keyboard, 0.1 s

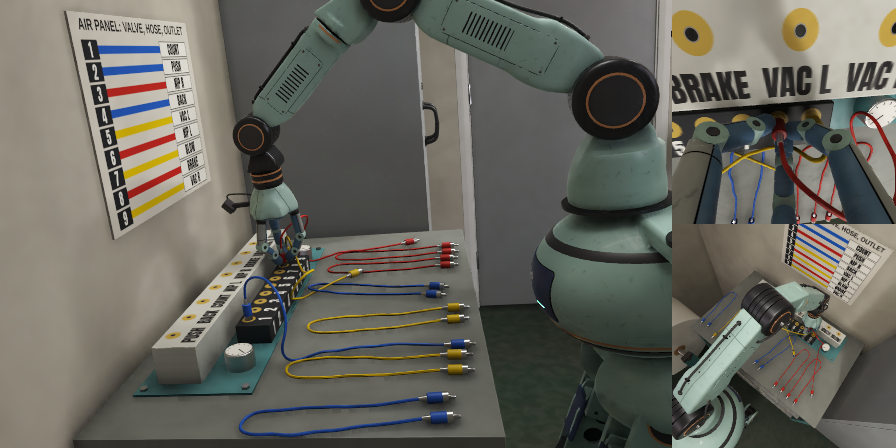R -142 364 1146, 7 99 10, 64 -12 76, 5, tips 0 -18 145, 4 5 145, -6 4 144. Base. Camera 1271, -3 26 96, 99 11 0

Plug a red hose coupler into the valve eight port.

> r1 z3 thumb 0 -8 3 index 13 8 5 middle -13 8 5
